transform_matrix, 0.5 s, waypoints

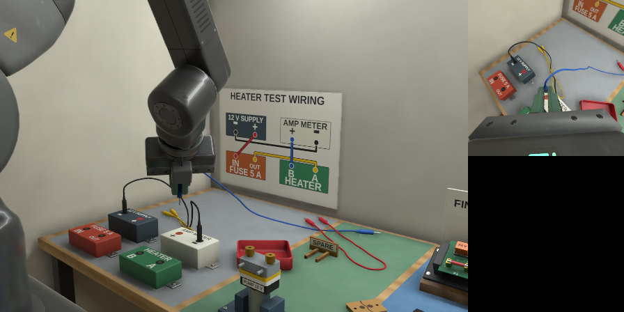R 498 179 132, 43 51 -75, 77 -64 1, 7. Base. Camera -28 -394 347, 75 63 -20, 64 -77 0
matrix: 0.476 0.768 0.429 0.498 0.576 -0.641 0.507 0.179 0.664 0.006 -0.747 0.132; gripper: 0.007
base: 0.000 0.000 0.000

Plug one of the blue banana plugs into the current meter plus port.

matrix: 0.476 0.768 0.429 0.489 0.576 -0.641 0.508 0.180 0.665 0.006 -0.747 0.116; gripper: 0.000
